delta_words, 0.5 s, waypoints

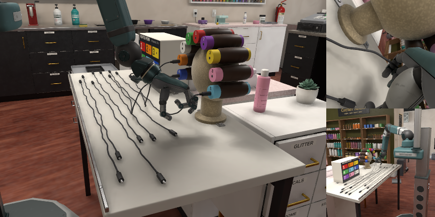R 58 311 742, 23 90 -38, 97 -16 20, 33, tips 17 12 116, 16 78 110, 6 44 75. Camera 370, 1 36 93, 100 -2 0

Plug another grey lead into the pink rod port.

R left 14 near 8 tipnear 14 ccw 10 close 15t500511491i501489497m500500500
